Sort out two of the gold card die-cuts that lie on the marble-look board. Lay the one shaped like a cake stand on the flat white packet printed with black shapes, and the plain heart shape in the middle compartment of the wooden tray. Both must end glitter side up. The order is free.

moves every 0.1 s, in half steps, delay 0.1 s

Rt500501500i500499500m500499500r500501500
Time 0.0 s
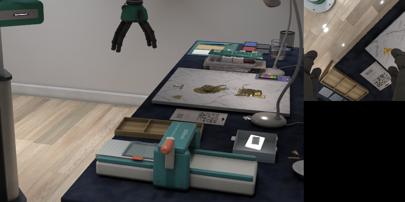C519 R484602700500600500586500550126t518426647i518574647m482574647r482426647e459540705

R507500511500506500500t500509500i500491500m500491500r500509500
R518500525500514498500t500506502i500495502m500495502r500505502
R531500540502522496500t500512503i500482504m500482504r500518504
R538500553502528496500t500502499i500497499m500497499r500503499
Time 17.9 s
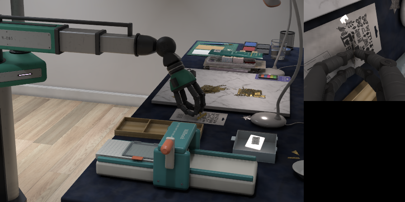C519 R539650663544584468568445451000t518493647i518508647m482508647r482493647e487599689

R485488511495500492500t500496500i500505500m500505500r500495500
R481484513493500489500t500493500i500506500m500506500r500492500
R481484513493500489500m500505500
R489490507494500494500
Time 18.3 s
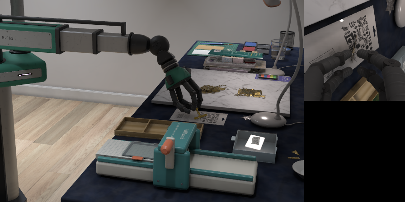C519 R536648666549580465565440454008t518488647i518513646m482513647r482489647e482599693

hold
Ri500501500
hold
R500498500
R500490500e498490500
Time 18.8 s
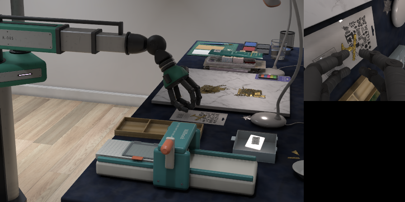C519 R535646666551578463564437455015t518484647i518516646m482516647r482484647e479599695

R500474500e498474500
R500458500e498462500
R500448500e494456502
R500446500e494456502
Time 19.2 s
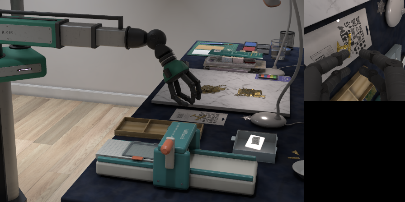C519 R535641666551578463563437455015t518484647i518516646m482516647r482484647e479593695

R500452500e498456500
R500464500e502460498
R500482500
hold
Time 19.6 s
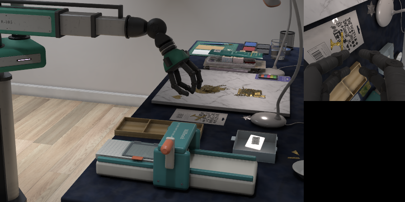C519 R535631666551578463564437455015t518484647i518516647m482516647r482484647e479584695

hold
hold
hold
R489508519504496504500t500493500i500507500m500507500r500493500
R477516540509490513500t500484500i500515500m500515500r500485500
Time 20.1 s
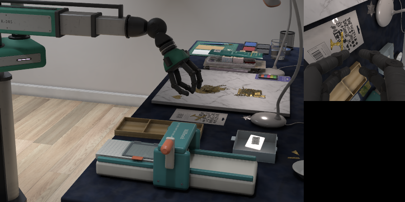C519 R534631667551578464564438455016t518484647i518516647m482516647r482484647e479583695

R468524560513486519500t500477500i500523500m500523500r500477500
R465530572514484523500t500474499i500526500m500526500r500473500
R461530575514482525500t500474500i500528500m500528500r500472500
R461528573514482525500t500477500i500526500m500526500r500474500
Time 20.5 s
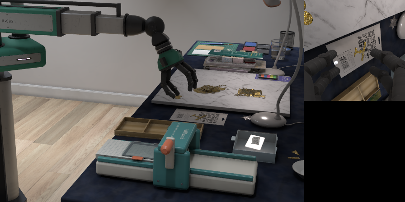C519 R528636679543587475575450457059t518461647i518537647m482537647r482463647e477583700

R463526574512482525500r500482499
R465522574512482527500t500492499
R465518570512482529500
R467514568510484527500
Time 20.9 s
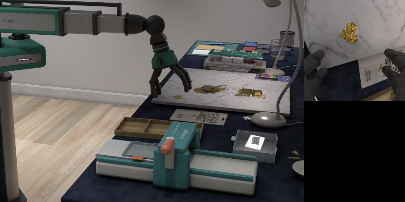C519 R518642698526596490590473466107t518438647i518562647m482562647r482438647e477583707

R474510558508486523500t500499500
R481506545507488519500
R490502525503494510500
R495500508
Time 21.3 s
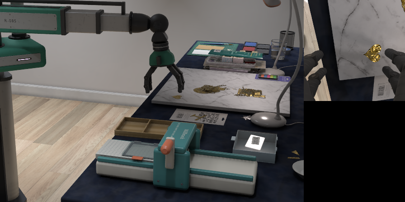C519 R512644710511599497596489474109t518437647i518562647m482562647r482437646e481583714

hold
hold
R502502500
R502512500e502512498
R500524500e502524500
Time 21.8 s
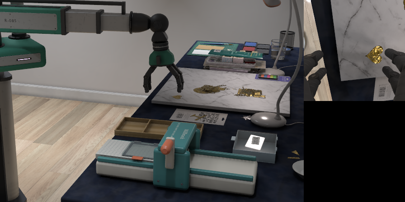C519 R512644710510599497596489474109t518437647i518562647m482562647r482437646e481583714

R500534500e500532500
R500530500e502530500
R500518500e502518498
hold
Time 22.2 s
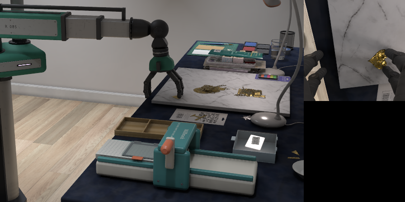C519 R512650710510599497596489474109t518437647i518562647m482562647r482437646e481589714

Rm500499500
hold
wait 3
Rm500498500
R500500500i500498500
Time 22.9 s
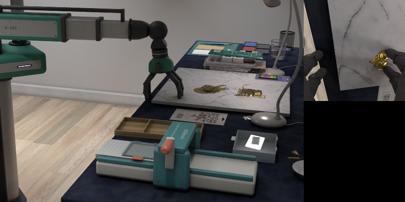C519 R512651710512599497596488474111t518437647i518564646m482564646r482437646e480590714

R490500505500506504500
R477500510500514504500m500499501
R465500518502520502500m500498501
R454502523502524502500i500497501
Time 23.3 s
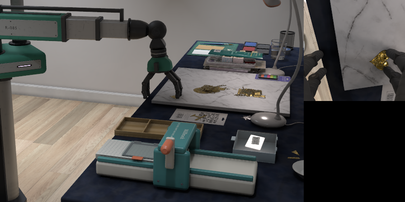C519 R510651711511599496595489469111t518437647i518564646m482564646r482437646e478590716

R450500526500528502500
R450500525500528502500m500496501
R458500521502524502500i500496501m500496501
R469502516502518502500m500496501
